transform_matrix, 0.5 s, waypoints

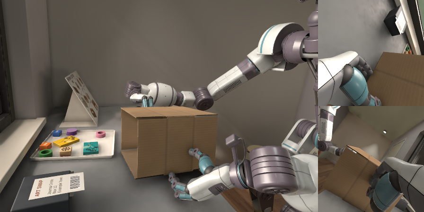R 752 -213 893, -2 63 -77, -3 77 63, 0, tips 33 56 103, 25 86 155, 8 54 93. L 730 120 856, 3 -99 -13, -62 -12 77, 77, tips 21 -8 154, 30 -103 155, 6 -108 155. Base. Camera 997 587 1177, -33 -91 -25, -94 32 7
right matrix: -0.999 -0.033 -0.019 0.752 -0.037 0.772 0.635 -0.213 -0.006 0.635 -0.773 0.893; gripper: 0.000; thumb: 0.033 0.056 0.103; index: 0.025 0.086 0.155; middle: 0.008 0.054 0.093
left matrix: 0.782 -0.623 0.028 0.730 -0.058 -0.118 -0.991 0.120 0.621 0.773 -0.128 0.856; gripper: 0.077; thumb: 0.021 -0.008 0.154; index: 0.030 -0.103 0.155; middle: 0.006 -0.108 0.155
base: 0.000 0.000 0.000

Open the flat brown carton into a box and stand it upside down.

right matrix: -0.999 -0.029 -0.025 0.752 -0.038 0.695 0.718 -0.183 -0.004 0.718 -0.696 0.854; index: 0.025 0.087 0.155
left matrix: 0.779 -0.626 0.035 0.730 0.032 -0.017 -0.999 0.130 0.626 0.780 0.006 0.855; thumb: 0.022 -0.010 0.154; index: 0.030 -0.107 0.155
